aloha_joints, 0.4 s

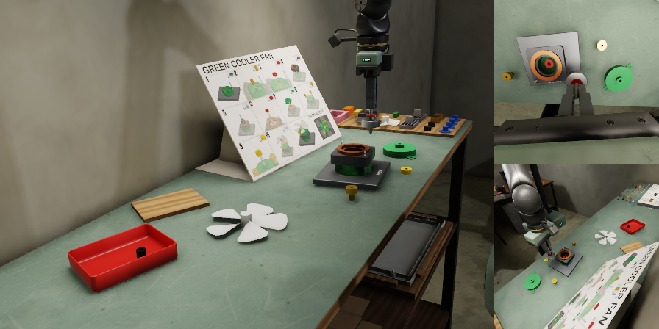R joints 36 16 9 108 -3 56 -33, 445 -219 158, 0 0 -100, 13 -99 0, 7. Torso joints 508. Base. Camera 79 846 404, 53 -78 -33, -84 -54 -7
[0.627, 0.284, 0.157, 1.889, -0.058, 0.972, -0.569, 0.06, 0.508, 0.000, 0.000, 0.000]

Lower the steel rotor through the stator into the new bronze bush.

[0.519, 0.267, 0.193, 1.940, -0.064, 0.942, -0.421, 0.00, 0.508, 0.000, 0.000, 0.000]
